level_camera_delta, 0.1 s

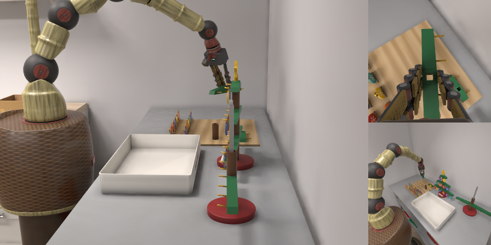R 180 336 1883, 30 90 31, 79 -5 -61, 27. Base. Camera 1410, -1 26 97, 100 3 0

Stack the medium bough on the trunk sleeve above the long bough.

R466487467497519506491 B500500500
